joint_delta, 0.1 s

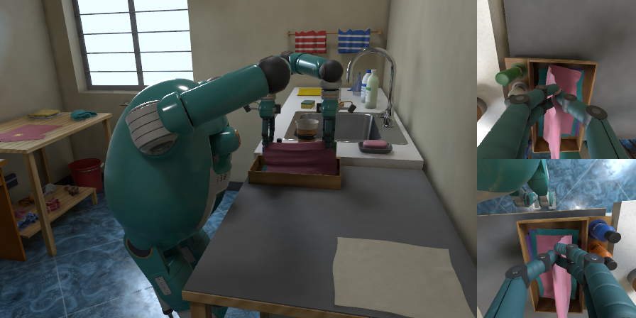R joints 132 0 -76 84 111 -85 18, 226 217 123, 0 -6 -100, -5 100 -6, 0, tips 0 -6 145, 12 4 147, -12 5 147. L joints 104 80 -75 115 -74 86 -29, 433 233 127, 0 -6 -100, 5 -100 6, 0, tips 0 7 146, 12 -4 147, -12 -5 147. Torso joints 452. Base. Camera 516 -1000 524, -29 89 -35, 95 30 -4

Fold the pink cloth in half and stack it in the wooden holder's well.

R510512520503504494501500t500521488i500484492m500483491 L522495507491507537505501t500477488i500517491m500519490 B500500500
